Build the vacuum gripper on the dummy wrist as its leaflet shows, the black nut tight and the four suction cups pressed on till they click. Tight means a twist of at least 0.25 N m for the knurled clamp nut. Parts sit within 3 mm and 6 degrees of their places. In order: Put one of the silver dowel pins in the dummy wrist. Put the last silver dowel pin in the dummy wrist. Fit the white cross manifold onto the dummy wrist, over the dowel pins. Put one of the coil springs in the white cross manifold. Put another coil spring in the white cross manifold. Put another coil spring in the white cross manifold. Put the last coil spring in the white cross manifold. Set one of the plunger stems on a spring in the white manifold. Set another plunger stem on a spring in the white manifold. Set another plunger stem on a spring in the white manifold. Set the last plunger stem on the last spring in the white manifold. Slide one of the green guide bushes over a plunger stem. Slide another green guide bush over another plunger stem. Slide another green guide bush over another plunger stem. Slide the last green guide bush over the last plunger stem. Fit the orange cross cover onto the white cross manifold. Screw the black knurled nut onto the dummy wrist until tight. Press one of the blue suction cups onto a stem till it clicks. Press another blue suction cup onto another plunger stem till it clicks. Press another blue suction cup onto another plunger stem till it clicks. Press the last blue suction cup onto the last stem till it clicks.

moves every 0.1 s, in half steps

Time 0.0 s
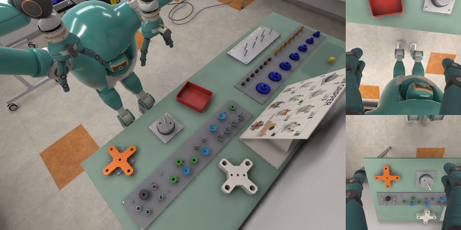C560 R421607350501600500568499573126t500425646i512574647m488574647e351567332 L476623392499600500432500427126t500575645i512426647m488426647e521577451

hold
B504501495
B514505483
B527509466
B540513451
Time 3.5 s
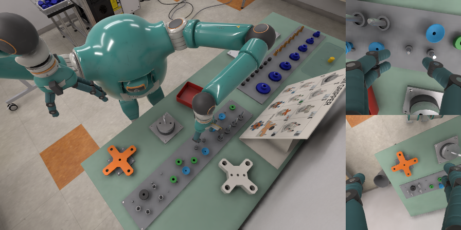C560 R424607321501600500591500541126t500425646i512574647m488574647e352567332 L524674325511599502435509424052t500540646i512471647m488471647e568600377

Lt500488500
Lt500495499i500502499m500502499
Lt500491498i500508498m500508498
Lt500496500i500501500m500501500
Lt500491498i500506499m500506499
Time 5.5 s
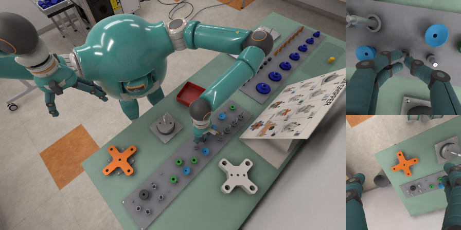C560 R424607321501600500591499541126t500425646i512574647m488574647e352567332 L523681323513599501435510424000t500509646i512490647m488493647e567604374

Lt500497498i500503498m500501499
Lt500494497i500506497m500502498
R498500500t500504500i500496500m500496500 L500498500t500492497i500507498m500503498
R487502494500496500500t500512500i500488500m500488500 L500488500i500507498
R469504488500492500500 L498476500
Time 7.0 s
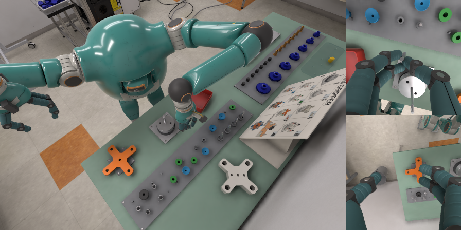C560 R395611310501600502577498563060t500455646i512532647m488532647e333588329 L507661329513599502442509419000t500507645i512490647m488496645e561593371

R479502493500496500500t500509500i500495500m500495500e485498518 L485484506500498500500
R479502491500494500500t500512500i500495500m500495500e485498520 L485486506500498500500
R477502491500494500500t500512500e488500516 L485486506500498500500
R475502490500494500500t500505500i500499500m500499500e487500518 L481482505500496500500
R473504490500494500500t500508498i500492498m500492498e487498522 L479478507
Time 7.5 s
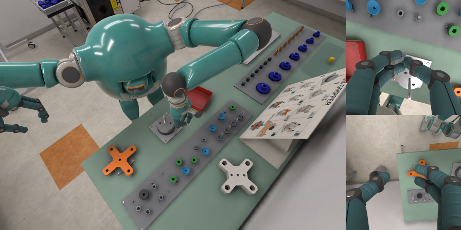C560 R389611307501600503574498568040t500469646i512526647m488526647e330588333 L502656331513599502444509418000t500507645i512490647m488496645e558590370

R469504490502494500500t500504500i500499500m500499500e486498524 L477476509500496500500
R467502489502492500500t500509498i500494499m500494499e488494529 L475476509i500509497
R469504488500492500500t500518495i500488497m500488497 L477478507502496500500
R469504488500492500500t500500501i500502501m500502501 L477476507502496502500
R466510481500490500500 L468468512500494502500
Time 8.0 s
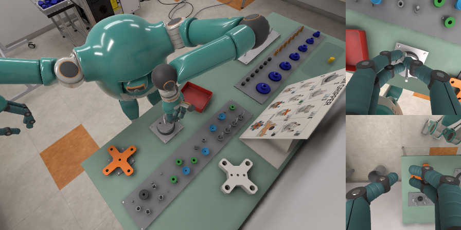C560 R381612304501600504568497573021t500481643i512519645m488519645e326587341 L496649333512599503447509416000t500507645i512490647m488496645e555586368

R459526464500482500500i500509502m500509502 L447450519500492500500
R474540458502476500500 L428448524500490500500
R525548467502474502500 L417476527500490500500e443464474
R571546480502474502500 L426520524500488500500
R590540488502476502500 L451562515502488502500
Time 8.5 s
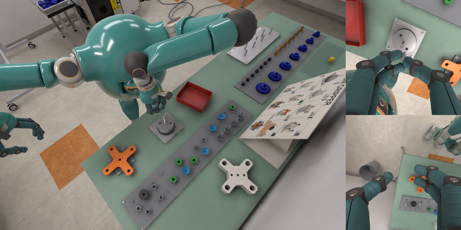C560 R386623296499600506550496586035t500474646i512526647m488526647e327592333 L477645339512599504455509411000t500507645i512491647m488496645e542578362

R590536492502478500500e550566386 L473586508502490502500
R594536493502476500500e559542407 L487594504500490502500
R596534495500474500500e566528420 L494584503498492502500
R598538495502474500500e571520429 L498564502500494502500
R596538495502476500500e571504443 L498540500500496500500
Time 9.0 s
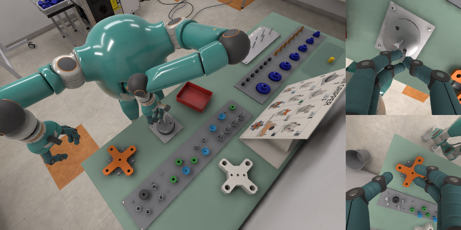C560 R409632295497600507531495595035t500474646i512526647m488526647e344604307 L474665340511599505462509408000t500507645i512491647m488497645e539588354

R596538495502474500500e571496451 L500520500
R596536495502474498500e574486460
R598536493502474498500e578484464
R596536493502474500500e581490467
R596538493500474500500 Lt500495498i500509496
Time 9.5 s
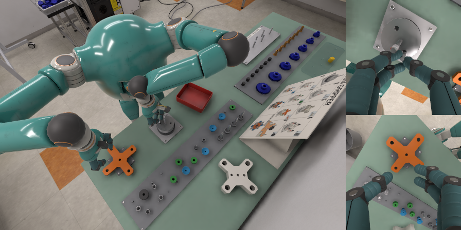C560 R438643293493599508505492600035t500474646i512526647m488526647e366602295 L474668340511599505463509408000t500507645i512491647m488497645e538589353

R596538493500476500500
R598538495502476500500e592508479
R594538495502474500500e588498488
R586538494500476500500
R571538496500480500500
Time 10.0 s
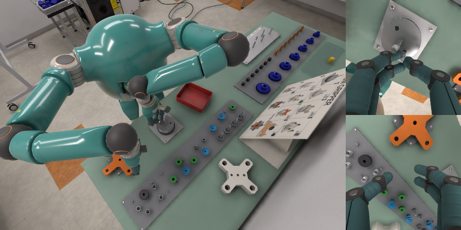C560 R463654292490599508482491598035t500474646i512526647m488526647e392604290 L474668340511599505463509408000t500508645i512491647m488497645e538589353

R549532497500486500500
R527524498500492498500
R510512499498496498500
hold
hold
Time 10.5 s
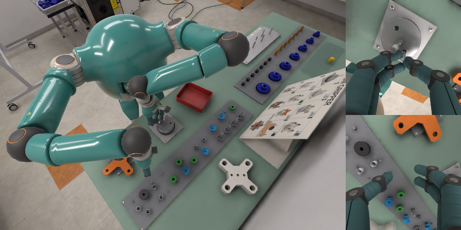C560 R468658291490599506476491597035t500474646i512526647m488526647e399607290 L474668340511599505463509408000t500508645i512491647m488497645e538589353

hold
L500502500
L500506500
L500508502
L500508502
L500508500
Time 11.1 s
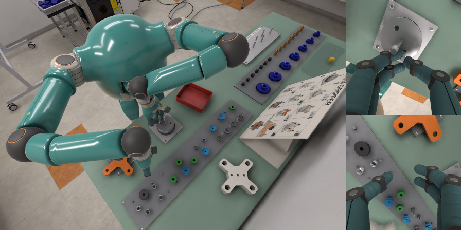C560 R468658291490599506476491597035t500474646i512526647m488526647e399607290 L474669341511599505463509408000t500508645i512491647m488497645e538590352

L500510500
L500510500
L500510500
L500510500
L500510500
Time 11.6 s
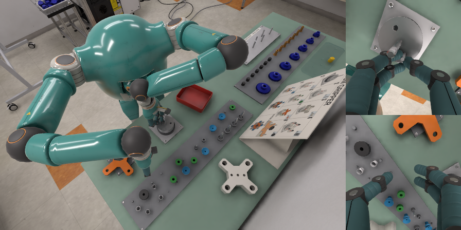C560 R468658291490599506476491597035t500474646i512526647m488526647e399607290 L474672341511599505463509408000t500508645i512491647m488497645e538591352

L500508500
hold
hold
hold
L500498500t500497499i500504498
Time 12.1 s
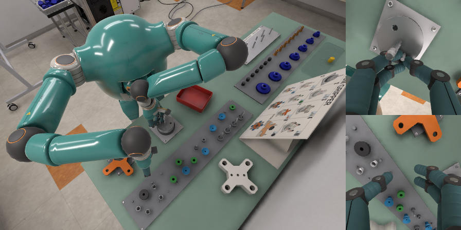C560 R468658291490599506476491597035t500474646i512526647m488526647e399607290 L474673341511599505463509408000t500508645i512491647m488497645e538592351

Lt500501500i500499500m500499500
Lt500502500i500498500m500498500
L500496500t500503500i500497500m500497500
L502484498t500504500i500497500m500495501
L508472497t500509500i500492500m500490501
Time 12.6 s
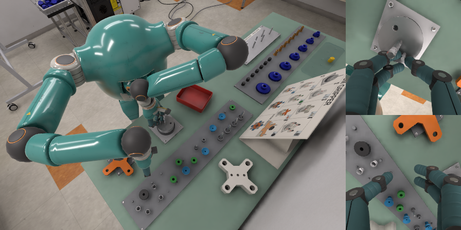C560 R468658291490599506476491597035t500474646i512526647m488526647e399607290 L474671341511599505463509408003t500511646i512488647m488494645e538591352

L536466491498496502500t500516500i500485500m500481502
L565466483498492502500t500522500i500478500m500475501
L586470478500490502500t500526500i500472499m500471501e569490558
R502500500 L596474477499488504500t500528499i500471499m500470500e568494566
R511502506 L598476475497488504500t500529500i500471500m500470500
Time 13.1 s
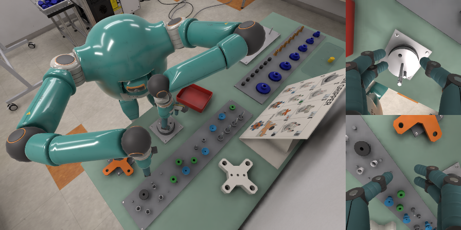C560 R468658291490599506476491597035t500474646i512526647m488526647e399607290 L492663336508600504469507405063t500541646i512459647m488462647e553588365

R527506512 L601478474498488502500t500522500i500478500m500475500
R550512521 L601478474498490502500t500515500
R569518530 L601478474500490502500
R582520536 L601478474498488502500
R588520538500500500500 L600478476498488502500m500499499
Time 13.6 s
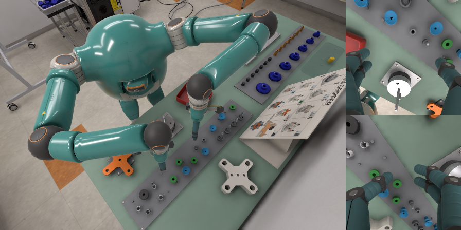C560 R483661298490599507476491597035t500474646i512526647m488526647e414609292 L519657328505600503480504402109t500564646i512437647m488437647e567591382

R589522541 L598478475498488502500e520502541
R589522541 L599478473498488502500e515500534
R589522539 L599478473498490502500
R589524539 L598480475498490502500
R582526538 L599478473498488502500
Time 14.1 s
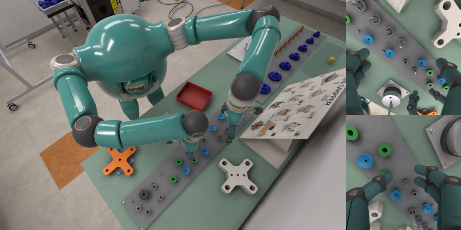C560 R505667308490599507476491597035t500474646i512526647m488526647e438612302 L543651322502600502489502401110t500564646i512437647m488437646e571592390

R570526532 L598480475498488502500
R548522521 L590486476496490501500
R527518512 L580490479496490499500
R512512504 L557498484498494500500
L534506491500496500500
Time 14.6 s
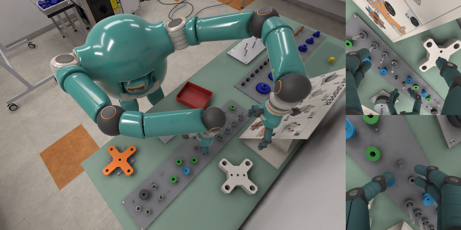C560 R519673314490599507476491597035t500474646i512526647m488526647e449615311 L567647315500600500499500400110t500564646i512437647m488437646e572595390

L515506494
L504502499
hold
hold
hold
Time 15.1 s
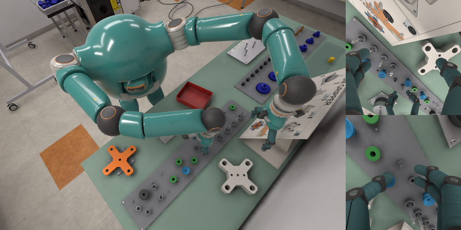C560 R519673314490599506476491597035t500474646i512526647m488526647e449615311 L570648314500600500500500400110t500564646i512437647m488437646e572595389

R494510497506498489500t500506500i500495500m500495500
R488518496509498477500
R485524494510498473500t500506500i500495500m500495500
R488526496510498475500t500506500i500495500m500495500
R494522499506500485500t500506500i500495500m500495500
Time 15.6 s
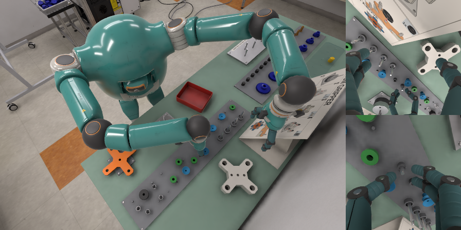C560 R517678313508599513473489596023t500480646i512520647m488520647e437621301 L570648314500600500500500400110t500564646i512437647m488437646e572595389

R498514500503500494500t500506500i500495500m500495500
Rt500506500i500495500m500495500
Rt500506500i500495500m500495500
Rt500506500i500495500m500495500
Rt500506500i500495500m500495500
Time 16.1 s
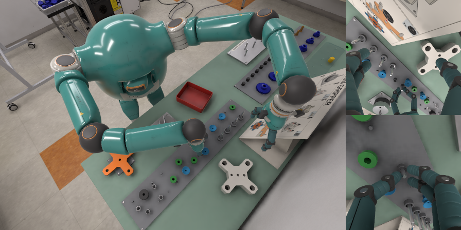C560 R516680313510598514472489595007t500489646i512513647m488513647e435622300 L570648314500600500500500400110t500564646i512437647m488437646e572595390

Rt500506500i500495500m500495500
Rt500501500i500495500m500495500
Ri500495500m500495500
R500502502t500502499i500497500m500497500
Rt500506498i500498499m500498499
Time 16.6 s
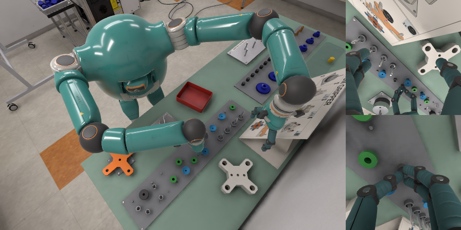C560 R516680313510598514472489595000t500491646i512507647m488507647e435622300 L570648314500600500500500400110t500564646i512437647m488437646e572595389

Rt500510496i500497498m500497498
Rt500510496i500496498m500496498
Rt500510496i500496498 L500500500
hold
Rm500498499
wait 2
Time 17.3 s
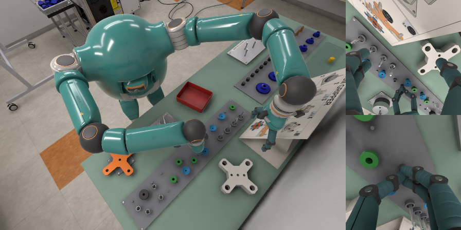C560 R517680313510598514473489596000t500495645i512503645m488504645e435622300 L570648314500600500500500400110t500564646i512437647m488437646e572595389

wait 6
R499498506t500505497i500501500m500501500
Rt500494499i500509501m500509501
Rt500482500i500519502m500518502
R499496504t500480500i500520501m500520501
R500488500t500482500i500515501
R500478498t500491500i500508500
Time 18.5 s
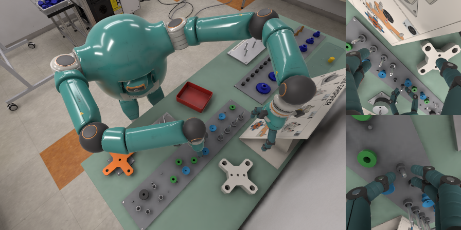C560 R516679314510598514472489595028t500476645i512522646m488522646e436622300 L570648314500600500500500400110t500564646i512437647m488437646e572595389

R500474498t500497500m500504500
R498476500
R498486500
hold
hold
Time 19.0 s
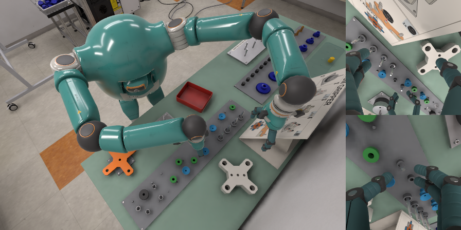C560 R516674313510598514472489595035t500473645i512525646m488526646e435619300 L570648314500600500500500400110t500564646i512437647m488437646e572595389

hold
hold
R505508505489502509500t500505500i500496500m500496500
R509518507475502519500
R510524512470502524500i500496500m500496500
R509524509471502522500t500505500i500496500m500496500
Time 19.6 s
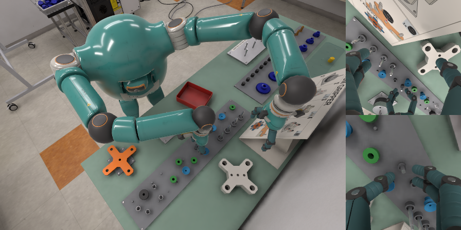C560 R518678315497600498475501597027t500478645i512522646m488522646e443617305 L571648314500600500500500400110t500564646i512437647m488437646e572595389

R503520505482502512500t500505500i500496500m500496500
R500512500i500496500m500496500
R500506498t500505500i500496500m500496500
R500502500500500500500t500504500i500496500m500496500
Rt500504500i500496500m500496500
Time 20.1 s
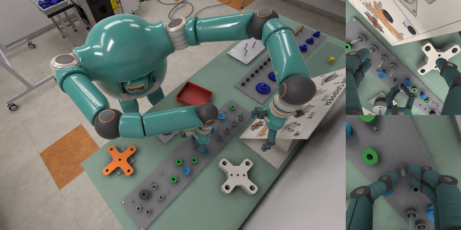C560 R518680315494600492475506597014t500485645i512516646m488516646e447617309 L570648314500600500500500400110t500564646i512437647m488437646e572595389

Rt500504500i500496500m500496500
R500500500t500504500i500496500m500496500
Rt500504500i500496500m500496500
Rt500504500i500496500m500496500
Rt500504500i500495500m500496500
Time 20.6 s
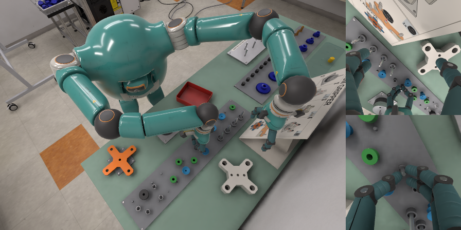C560 R518680315494600492475506597004t500490645i512511646m488511646e447617309 L570648314500600500500500400110t500564646i512437647m488437646e572595389

Rt500502500i500495500m500496500
Rt500499500i500499500m500496500
R500498500i500501500m500496501 L498500498
R500488500t500502499i500498499m500500499 L493498489
R498476502500498502500t500506498i500495499m500499499 L487498474
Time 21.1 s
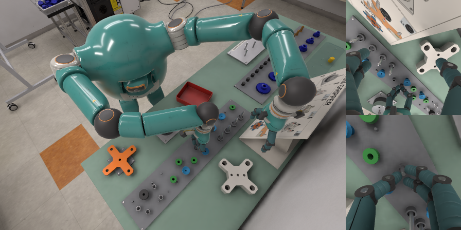C560 R518679315493599492475506597001t500490646i512510647m488507646e447616309 L570648313500600500500500400110t500564646i512437647m488437646e572595388

R486468510t500509496i500492497m500497497 L476508452e478496455
R475466523504498501500t500508497 L467524435
R454468540508498501500i500492497m500497499 L460534422
R436468554510496503500 L461546418
R427470562512494504500 L462556424
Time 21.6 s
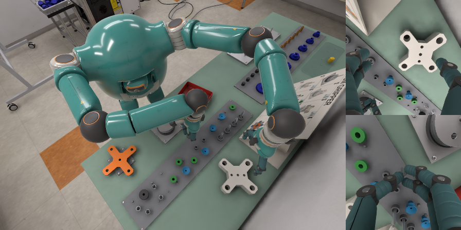C560 R506670325492600497472501596000t500493645i512510647m488504645e441611304 L560657294500600500500500400110t500564646i512437647m488437646e563598371

R426474566512494504500t500505498 L467566435
R428482565512496504500 L477574450
R435488558509496505500 L486574468
R454498542507498505500 L492558483
R474506527506498503500 L497536494
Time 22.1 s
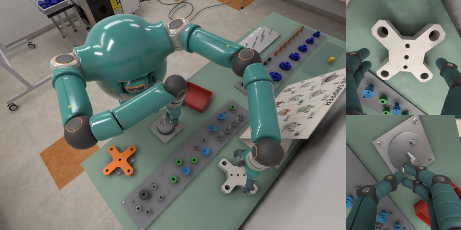C560 R490666339490599505469492595000t500492645i512509647m488504645e432610299 L555674284500600500500500400110t500564646i512437647m488437646e555608359

R488506510 L500518500498498500500
L500506500
R500500500
hold
hold
R502502500502500500500
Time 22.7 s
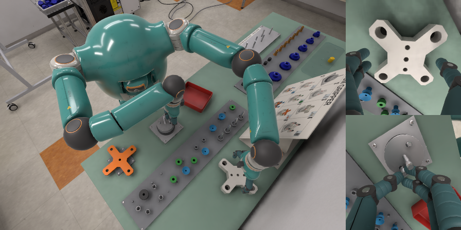C560 R490667340489599506468491594000t500492645i512509647m488504645e431611298 L555676284500600499501499400110t500564646i512437647m488437646e556609359

R504506499504500499500
R504510499506500499500
R502510498506500499500
R502510498
R502510500
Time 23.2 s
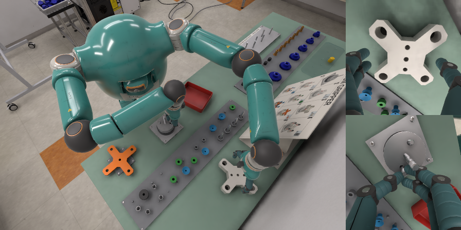C560 R490669340490599510468488594000t500492645i512509647m488504645e430613297 L555676284500600499501499400110t500564646i512437647m488437646e556609359

R502510500
R500500500
Ri500491496
hold
hold
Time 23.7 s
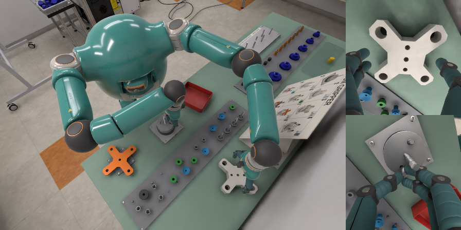C560 R491670340490599510468488594000t500493645i512509647m488504645e431613298 L555676284500600499501499400110t500564646i512437647m488437646e556609359

hold
hold
R500496500
R500494502498500500500
R500494502490500497500
R498498502484498496500
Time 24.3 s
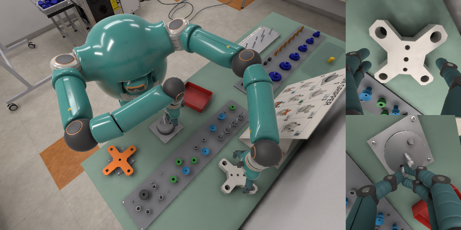C560 R490669340492600505468493594000t500493645i512509647m488504645e431612298 L555676284500600499501499400110t500564646i512437647m488437646e556609359

R498498500488498496500
hold
hold
hold
R500502500
R500504500500502502500
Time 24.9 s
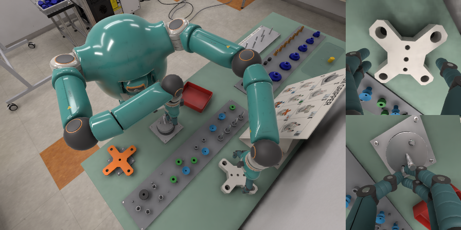C560 R490669340493600501467496594000t500493645i512509647m488504645e431611298 L555676284500600499501499400110t500564646i512437647m488437646e556609359

R500506500
R500506500
R500508500
R500510500
R500512500
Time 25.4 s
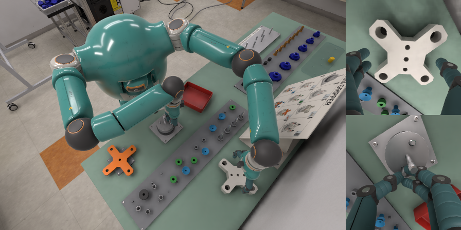C560 R490671340492600501468496595000t500492645i512509647m488504645e432612298 L555675284500600499501499400110t500564646i512437647m488437646e556609359

R502510498
R502506498
R500504500
hold
hold
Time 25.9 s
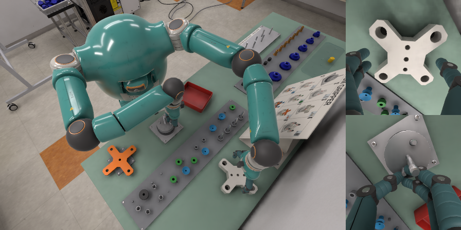C560 R490672340492600501468496595000t500492645i512509647m488504645e432613298 L555676284500600499501499400110t500564646i512437647m488437646e556609359

hold
R500498500t500502499i500495498 L498506500t500491499i500507499m500509500
Rt500501500i500499500 L496514497500502500500t500488499i500511499m500513500
R500498500t500498500i500502500m500502500 L494522497502504500500i500511499m500513500
Rt500497500i500503500m500503500 L494526497502506500500t500493500i500512500m500513500
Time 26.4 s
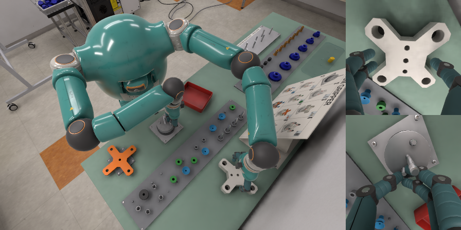C560 R490672340492600501468496595000t500491645i512511647m488504645e432613298 L554679284500600500499500400088t500553645i512448646m488449646e555611358

Rt500496499i500504499m500505500 L494526497t500495500i500513500m500513500
Rt500492500i500507500m500509501 L498522498t500496500i500513500m500511500
Ri500505499m500509501 L500514500t500494500i500506500m500505500
Ri500503500m500508502 L500510500t500492500i500500501m500501500
Lt500491500m500499500
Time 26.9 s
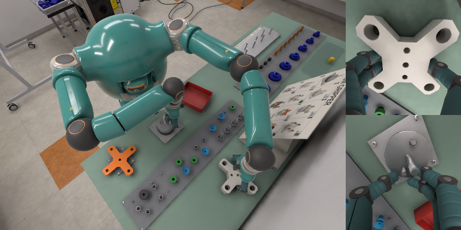C560 R490672340492600501468496595015t500483645i512517646m488515646e432613298 L554683283500600500497500400072t500547645i512457647m488459646e555613358

Rm500503501 Lt500497501i500507500m500506500
Lt500484499i500519497m500518498
Lt500472495i500529494m500528495
Lt500467493i500528494m500528494
R500500498 Lt500464491i500530493m500529493
hold
Lt500465492
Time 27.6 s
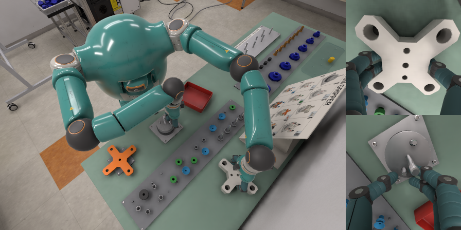C560 R490672340492600501468496595017t500482645i512517647m488516647e432613298 L554683283500600500497500400067t500545645i512461646m488461646e555614358

hold
hold
R500484500t500491500i500508500m500509500 L500490500t500467493i500528494m500528494
R500464500500498500500t500489500i500511500m500511500 L498476502502502500500
R498438500500492498500 L491458505
R492420497500484498500 L480450511
